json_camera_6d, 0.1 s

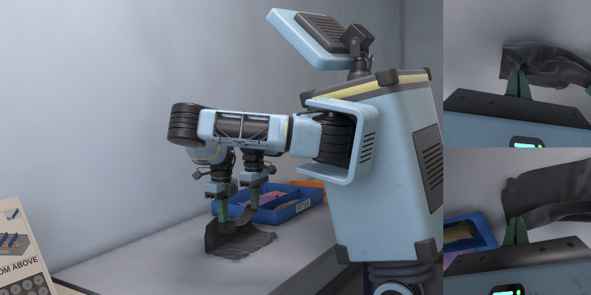R 114 197 1620, 4 99 14, -60 14 -79, 2. L 4 220 1480, 4 99 15, 61 -14 78, 2. Base. Camera 534, -5 -99 -14
{"right": {"position": [0.114, 0.197, 1.620], "rotation": [0.801, 0.052, -0.596, -0.597, 0.142, -0.790], "gripper": 0.002}, "left": {"position": [0.004, 0.220, 1.480], "rotation": [-0.789, -0.057, 0.612, 0.613, -0.142, 0.778], "gripper": 0.002}, "base": [0.000, 0.000, 0.000]}

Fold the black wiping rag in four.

{"right": {"position": [0.131, 0.204, 1.609], "rotation": [0.800, 0.049, -0.598, -0.598, 0.142, -0.789], "gripper": 0.000}, "left": {"position": [0.020, 0.228, 1.469], "rotation": [-0.789, -0.055, 0.612, 0.613, -0.141, 0.777], "gripper": 0.000}, "base": [0.000, 0.000, 0.000]}
